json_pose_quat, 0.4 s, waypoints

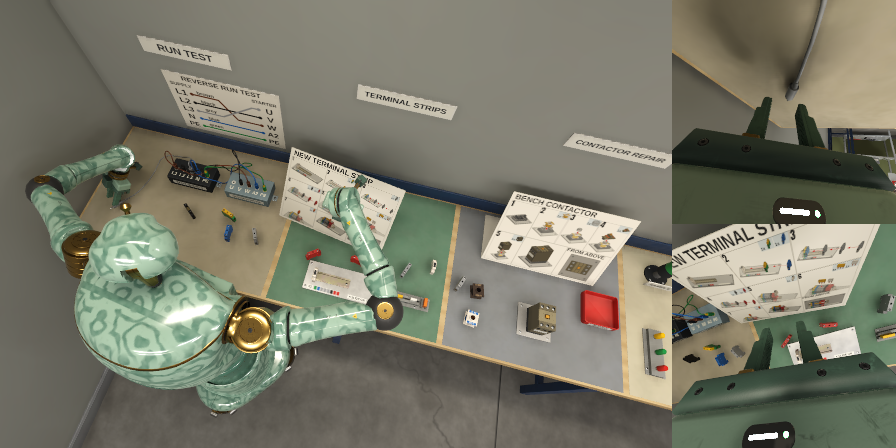R 489 -293 314, 36 13 -93, 3 -99 -13, 34. L 309 564 42, -52 26 -81, -45 -90 0, 34. Base. Camera -46 -451 1415, 40 13 -91, 38 -92 4
{"right": {"position": [0.489, -0.293, 0.314], "rotation": [0.066, -0.981, -0.004, -0.182], "gripper": 0.034}, "left": {"position": [0.309, 0.564, 0.042], "rotation": [0.069, -0.927, 0.218, 0.298], "gripper": 0.034}, "base": [0.000, 0.000, 0.000]}

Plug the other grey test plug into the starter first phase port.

{"left": {"position": [0.307, 0.556, 0.035], "rotation": [0.072, -0.925, 0.227, 0.298]}}
